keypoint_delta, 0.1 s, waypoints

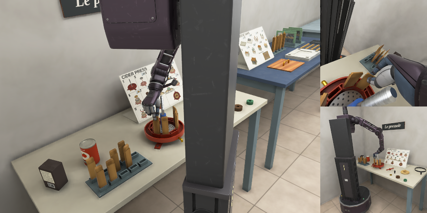R -63 542 933, 8 98 -19, -55 -11 -83, 0, tips 13 30 104, 14 45 106, 6 36 58, -8 34 51, -18 34 46. Base. Camera 670, -4 47 88, 100 8 0

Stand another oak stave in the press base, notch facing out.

R500501499504501505499500497t500496500i499504500m500500501r500500500l500500500 B500500500
